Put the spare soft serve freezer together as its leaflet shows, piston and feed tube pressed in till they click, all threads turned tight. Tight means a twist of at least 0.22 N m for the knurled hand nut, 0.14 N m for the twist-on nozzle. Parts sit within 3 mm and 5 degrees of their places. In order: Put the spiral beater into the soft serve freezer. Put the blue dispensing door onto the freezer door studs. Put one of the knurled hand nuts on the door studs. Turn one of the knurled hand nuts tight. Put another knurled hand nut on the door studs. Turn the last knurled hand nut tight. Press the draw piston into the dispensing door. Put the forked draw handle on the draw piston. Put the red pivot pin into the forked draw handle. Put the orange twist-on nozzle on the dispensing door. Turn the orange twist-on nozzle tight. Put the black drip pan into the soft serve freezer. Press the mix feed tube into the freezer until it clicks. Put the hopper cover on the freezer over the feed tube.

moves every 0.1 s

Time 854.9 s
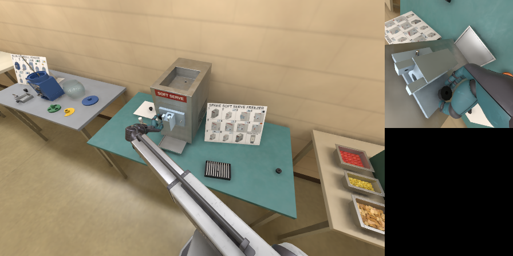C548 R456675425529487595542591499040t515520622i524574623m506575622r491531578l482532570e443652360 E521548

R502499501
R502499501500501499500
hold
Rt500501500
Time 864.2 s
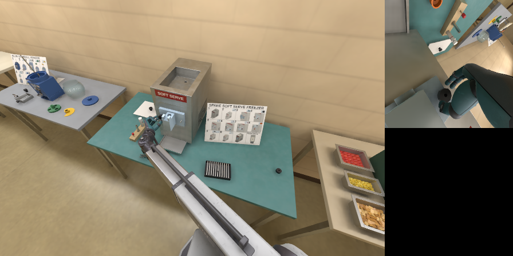C549 R446675425556490582424534556040t515520622i523574623m506575622r492530574l482531566e453660350 E521548

R503502500482500454500r499501503
R504501500481499454500r500501503l500501502
R505500500480498455500
R506499501479499455500l500501502
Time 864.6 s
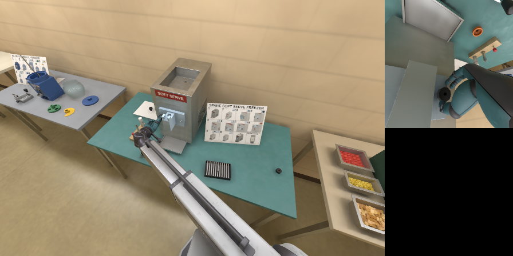C549 R447675425542479588472590535040t515520622i524575623m506575622r491531578l482531569e448654353 E521548

R506499501479499455500l500501502
R505498502479500458500
R505498502480501460500
R504498502484501468500
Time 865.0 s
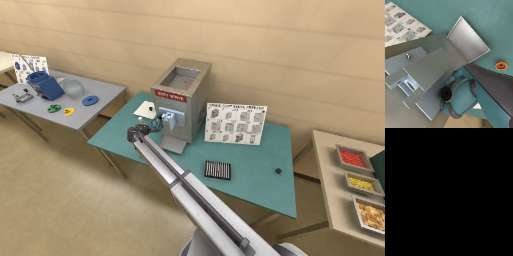C549 R448675426529484594529595507040t515520622i524575623m506575622r491532578l481532570e439652359 E521548

R503498502489502477500
R503498502494502487500
R502499501
hold
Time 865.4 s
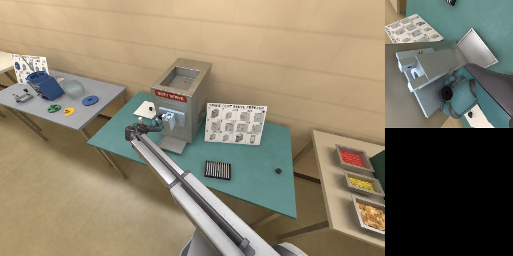C548 R456675425529487595544590498040t515520622i524575623m506575622r491532578l481532571e443652361 E521548

hold
R501500501500500502500t500501500
R501500502501500504500t500504500i500497500m501497500
R502500502502500505500t500505500i500493500m501493500
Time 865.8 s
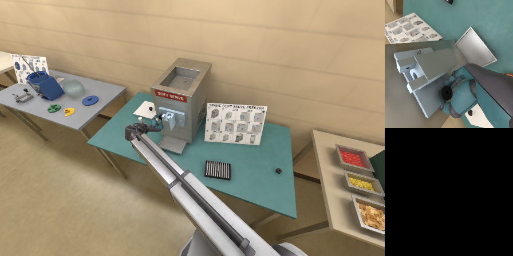C548 R456675426530487595541591499036t515522622i524573623m506573622r491532578l481532571e443652361 E521548

R502500501502500505500t500505500i500491500m500491500
R501500500502500507500t500499500i500496500m500496500
R501500500503500510500t501501499i500498500
R501500501507500518500t501507499i499499500r500499499l501500499
